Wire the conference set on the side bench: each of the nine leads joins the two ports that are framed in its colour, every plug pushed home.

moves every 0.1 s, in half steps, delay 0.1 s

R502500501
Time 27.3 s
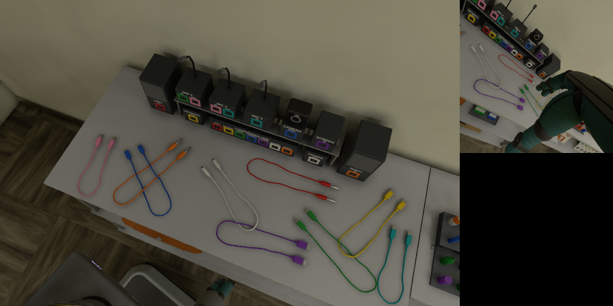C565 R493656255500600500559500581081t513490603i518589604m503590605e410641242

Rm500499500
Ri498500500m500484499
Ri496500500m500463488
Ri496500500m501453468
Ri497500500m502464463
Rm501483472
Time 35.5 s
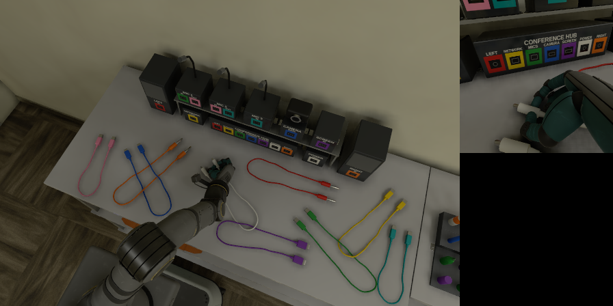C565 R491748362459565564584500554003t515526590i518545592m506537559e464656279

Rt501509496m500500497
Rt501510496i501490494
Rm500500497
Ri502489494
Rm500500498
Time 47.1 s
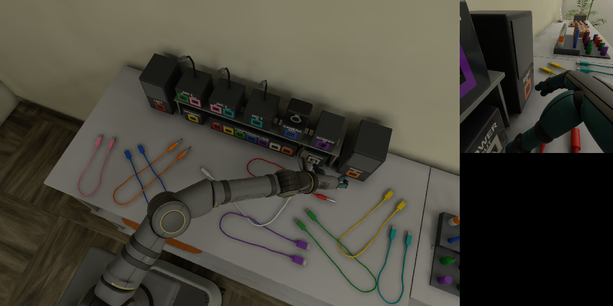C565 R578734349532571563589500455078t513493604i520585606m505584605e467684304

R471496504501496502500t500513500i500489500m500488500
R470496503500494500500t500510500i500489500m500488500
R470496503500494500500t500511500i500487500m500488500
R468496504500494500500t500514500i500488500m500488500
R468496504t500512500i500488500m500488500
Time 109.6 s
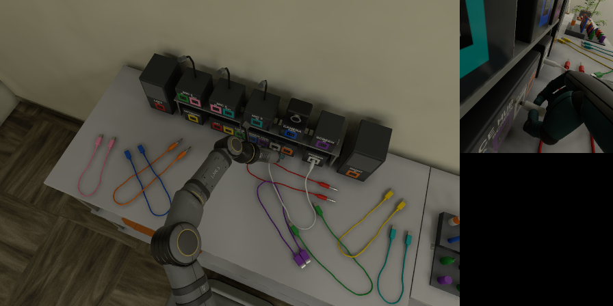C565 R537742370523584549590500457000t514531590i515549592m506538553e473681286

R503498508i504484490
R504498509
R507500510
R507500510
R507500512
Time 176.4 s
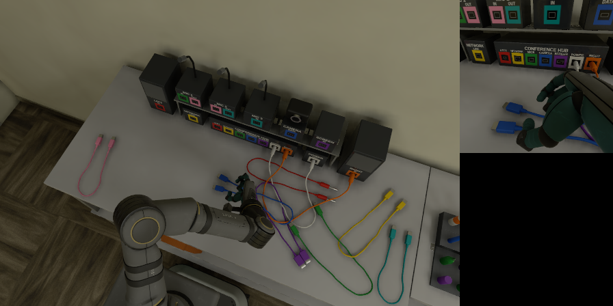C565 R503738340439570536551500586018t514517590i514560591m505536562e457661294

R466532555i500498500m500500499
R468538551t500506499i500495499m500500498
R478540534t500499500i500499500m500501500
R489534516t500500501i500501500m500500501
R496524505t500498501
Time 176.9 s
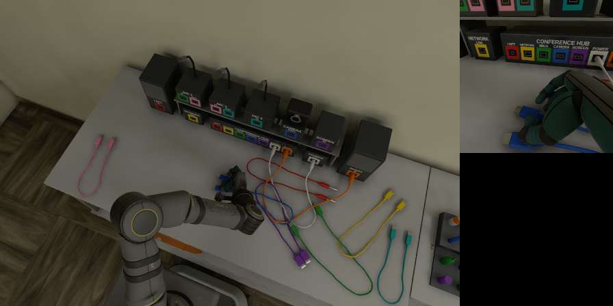C565 R497746349439570536551500586014t514520590i514557591m505537562e455666298

R501514502
Rt498500500
Rt498505500i500496500
Ri500496501
Ri500496501
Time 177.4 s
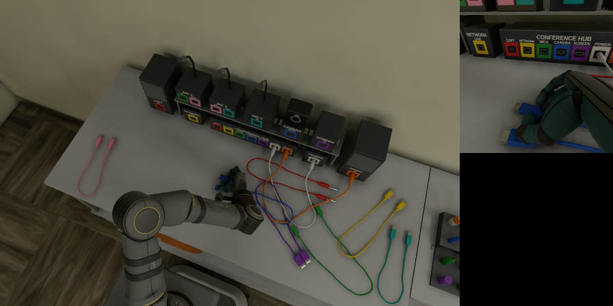C565 R497747349439570536551501586011t518523590i514556591m505536562e455666299

Ri501495500
Ri501495500
Rt497503501i501495500
R498506501t496503500i500495500
Rt496504500i500495500
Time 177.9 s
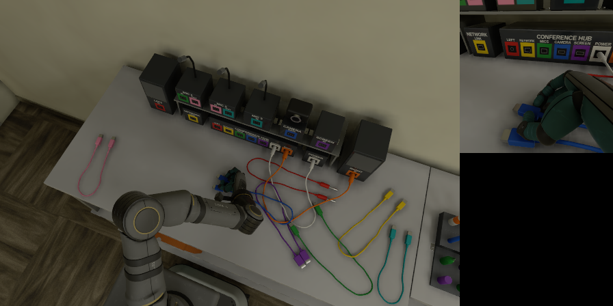C565 R497747349439570536551501586006t518525591i515550592m505536562e455666299

Rt496501499i500498499
Rt497505498i501495497m500500498
Rt498508496i502492495m500500497
Rt498509496i502492495
Rt498511496i502490495m500500497
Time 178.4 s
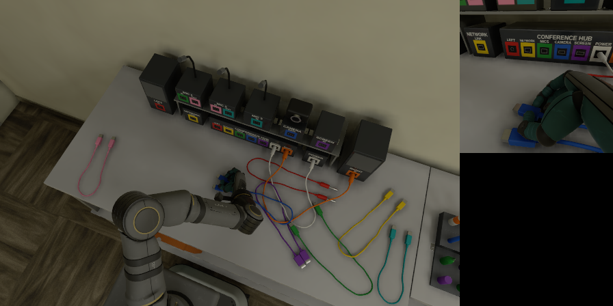C565 R497747349439570536551501586005t518525590i516549592m505537560e455666299

Rm500500497
hold
Rm500500497
hold
R501500502
Rm500500498
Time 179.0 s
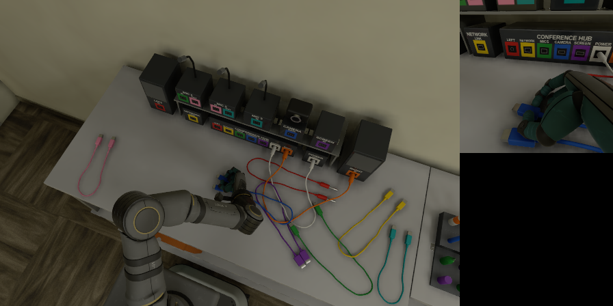C565 R497747349439570536551500586005t518525591i517548592m505537555e455666299

hold
hold
Rt499511495m500501499
R501500502
hold
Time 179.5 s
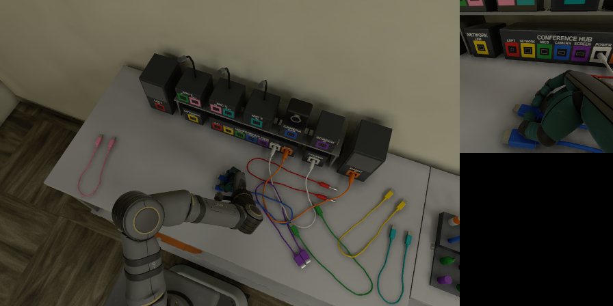C565 R497747349439570536551500586005t517525591i517548592m505537553e455666299

hold
R502500499
R500500500
hold
hold
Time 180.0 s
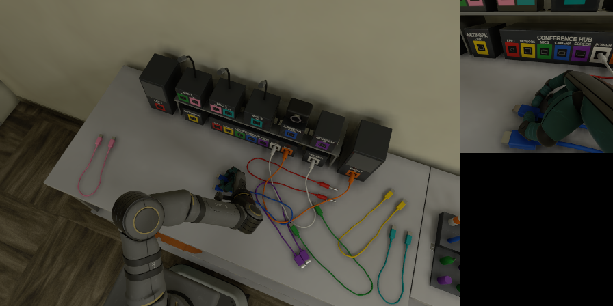C565 R497747349439570536551500586005t517525591i517548592m505538553e455666299

hold
hold
R503500500t500506497i500494497
Rt500501500i500499500
Rt500499500i500501500
Rt500498500i500502500
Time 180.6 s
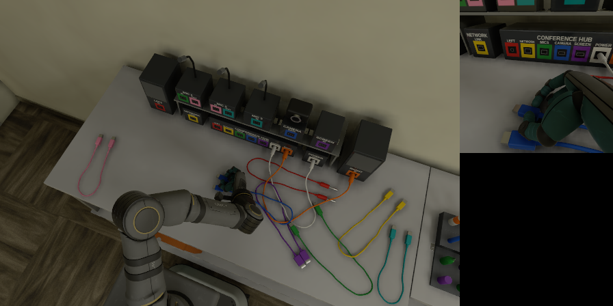C565 R497747349439570536551500586006t517524591i517548593m505538553e455666299

R500500500t500497500i500503500
Rt500497500i500503500
Rt498492500i499509500m500499503
Rt496492499i498508499m500499506
Rm500499506
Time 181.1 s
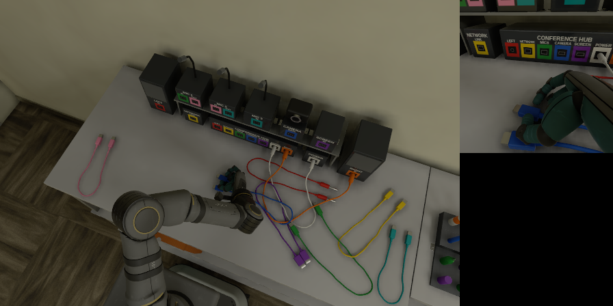C565 R497747349439570536551500586016t517518591i516557592m505537556e455666299

Rt495496499i498502499m500500505
Rt495498500m500500504
Rt496499500
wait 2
R502502499t497500500i500503500
R500496497
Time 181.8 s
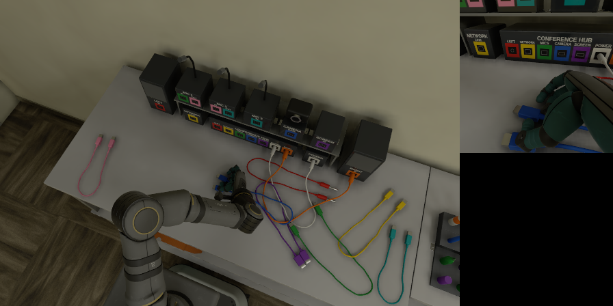C565 R497746349439570536551500586020t515516590i514559591m505536562e455666299

R502488493
R510474483t497500501
R519464471t500501501
R528462457t501501501
R533468453t502501500
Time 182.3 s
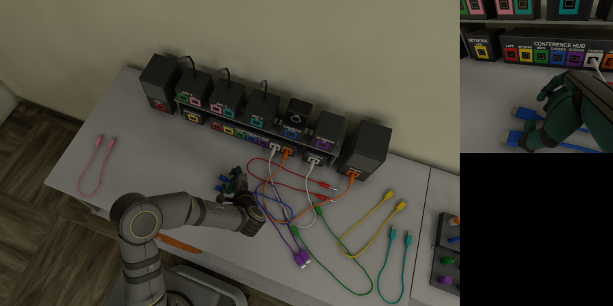C565 R500741345439570536551500586020t512516591i514562591m505536562e455663296

R531474457
R521482472
R511490484
hold
hold
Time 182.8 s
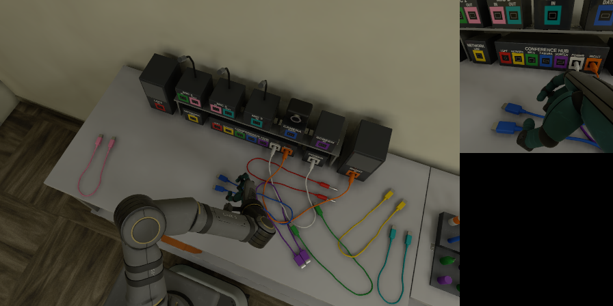C565 R504737339439570536551500586019t514517590i514562591m505536562e458661294

hold
R491508514500498500500t500502500i500498500
R481516529
R467528547500498500500t500505499i500495499m500500499
R463534555500498500500t500501500i500499500m500500501
R469538545500498500500t500503499i500497499m500500499
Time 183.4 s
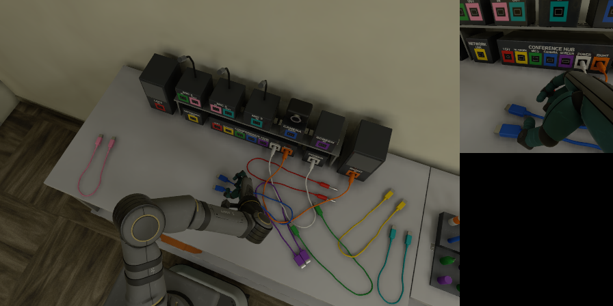C565 R500741344438570535550500587015t514520590i514558591m505536562e456663296

R482538526t501500501i500501501m500500501
R493530510t500501500i500498500
R500520503t500499501i500501501
R500512500t499499500i500501500
Rt498502500i500498500
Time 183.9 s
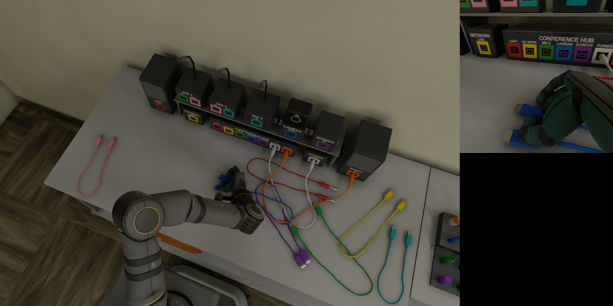C565 R497747349438570535549500587014t516521590i514558591m505536563e455666299

Rt498505500i501495500
hold
Rt497504501i500495500
Ri500495500
Rt497502501i501495500
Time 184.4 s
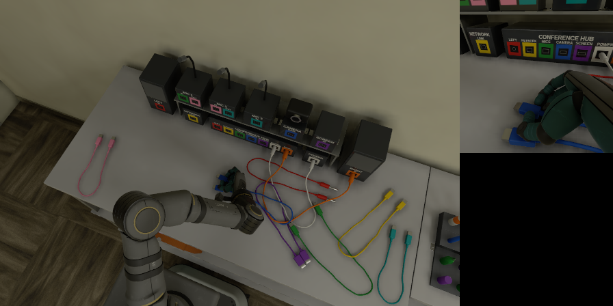C565 R497747349438570535549501587007t518524590i515553592m505536563e455667299

Rt497503500i501495500
Rt496499500i500499500
Rt497502499i500497498m500500499
Rt497506497i501494496m500500497
Rt498509496i502492495
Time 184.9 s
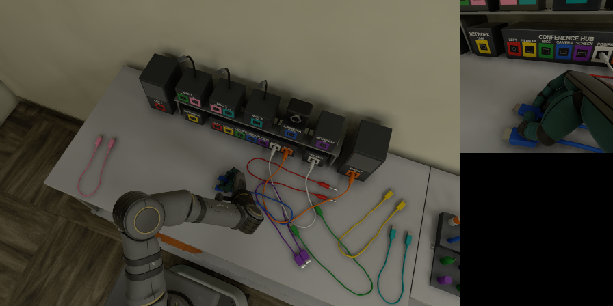C565 R497747349438570535549500587005t518525590i515549592m505536562e455667299

Rm500500497
Rt498510496i502491495m500500497
hold
Rm500500497
hold
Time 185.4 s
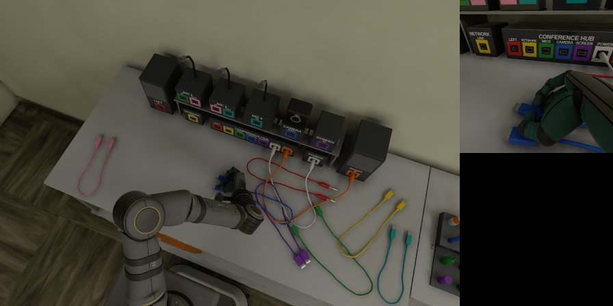C565 R497747349438570535549500587005t518525590i517549592m505536558e455667299

R501500502500500500500
Rm500500498
hold
hold
R501500502i499491495m500501498
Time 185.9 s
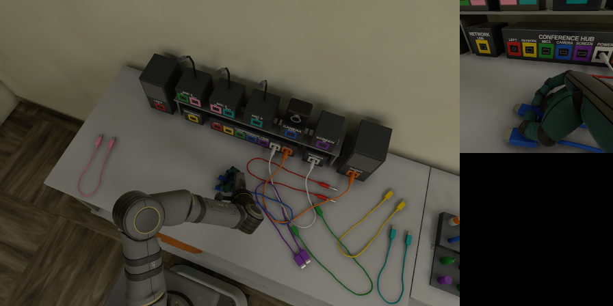C565 R497747349438570535549500587005t517525590i518549592m505537555e455666299

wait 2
R502502499
hold
Rt500506498i501495498
Rt500501500i500499500
Rt500499500i500501500
Rt500498500i500502500
Rt499497500i499503500
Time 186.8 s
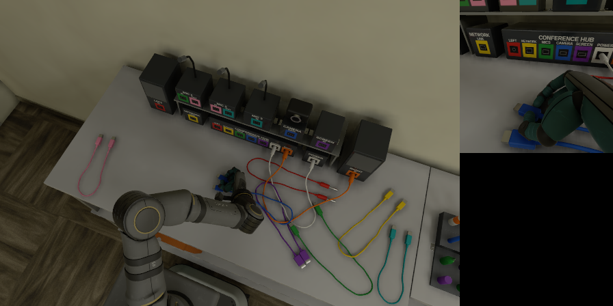C565 R497747349438570535549500587006t517525591i515549591m505537553e455666299

Rt499496500i499503500
Rt498492501i499508500m500499503
Rt496493500m500500505
Rt495494500m500500506
Rt494496500m500500505
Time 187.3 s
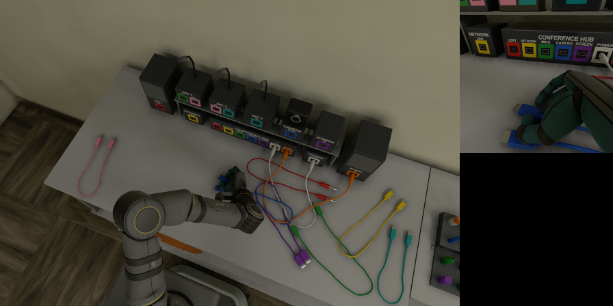C565 R497747349438570535549500587016t517519590i514558592m505537556e455666299

Rt494497500m500500504
Rm500500503
Rt494498500
Rt494499501
R499500498t493496501i499503500m500500501
R499496498
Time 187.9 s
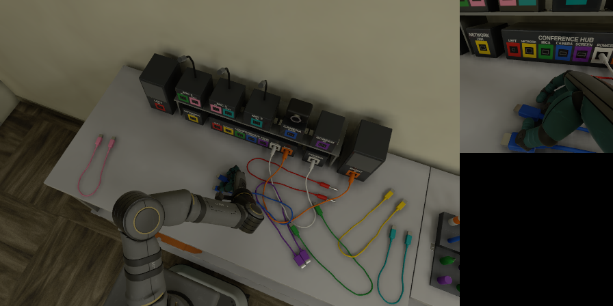C565 R497746349438570534549501587019t514517590i514559592m505537562e455666299

R501488494
R508476484t495497500i500501500
R519464471
R531460457t503502500
R534466452t505504500
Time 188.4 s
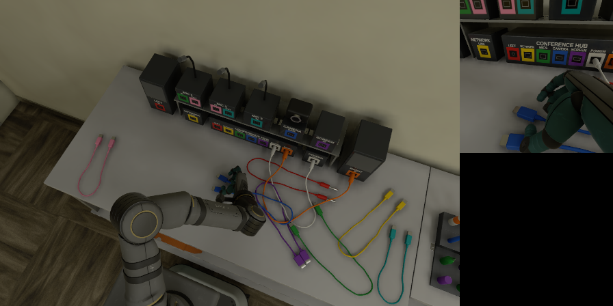C565 R499741345438571535549500587024t509513590i514562592m505537562e456663296

R531474457
R523484470
hold
hold
hold
